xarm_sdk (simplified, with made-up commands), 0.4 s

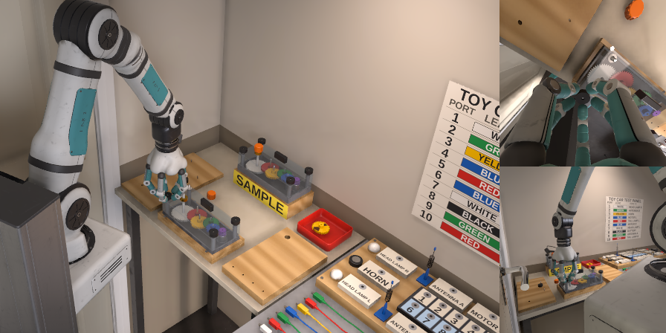R 466 -1 896, 0 0 -100, -63 -78 0, 29, tips 0 -22 146, 21 -7 146, 13 18 146, -13 18 146, -20 -7 146. Base. Camera -640 -737 1928, 75 34 -58, 45 -89 7
arm.set_servo_cartesian([465.8, -0.6, 896.0, 179.7, 0.0, -38.9])
arm.set_gripper_position(154)
arm.move_thumb(0.0, -22.3, 146.1)
arm.move_index(21.3, -6.9, 146.3)
arm.move_middle(12.9, 17.9, 145.5)
arm.move_ring(-13.3, 18.2, 146.3)
arm.move_little(-20.4, -6.6, 145.6)
base.move(0.0, 0.0, 0.0)

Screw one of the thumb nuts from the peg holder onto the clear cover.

arm.set_servo_cartesian([466.1, -0.4, 896.4, 180.0, 0.3, 9.4])
arm.set_gripper_position(167)
arm.move_thumb(0.0, -24.0, 146.2)
arm.move_index(22.0, -7.3, 146.5)
arm.move_middle(13.6, 18.5, 145.7)
arm.move_ring(-14.0, 19.0, 146.5)
arm.move_little(-22.4, -6.9, 146.7)
